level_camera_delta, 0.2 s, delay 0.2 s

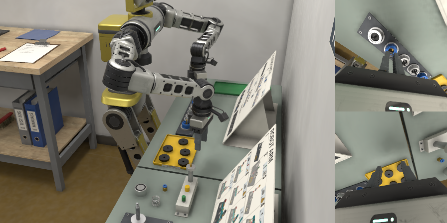R 110 729 1088, 0 100 0, -43 0 -90, 52. L 128 743 1519, 0 100 1, 26 1 -97, 11. Base. Camera 821, -1 48 87, 100 1 0

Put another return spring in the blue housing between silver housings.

R500500500 L495502496499500500497 B500500500
